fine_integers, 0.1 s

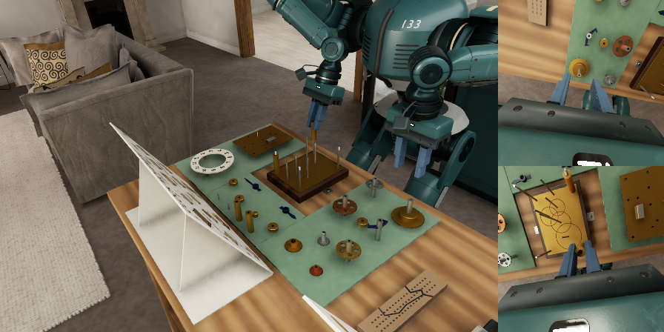R 348 -51 122, 36 -1 -93, -1 -100 0, 15. L 394 287 172, 0 0 -100, 0 -100 0, 38. Base. Camera 976 634 621, -42 -72 -56, -82 56 -10
34772,-5061,12240,30841,-105,5774,1484,39435,28748,17192,31376,38,60,3761,0,0,0

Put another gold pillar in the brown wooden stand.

34772,-5063,9740,30855,-100,5773,23,39443,28758,17183,31375,39,58,3761,-17,19,1
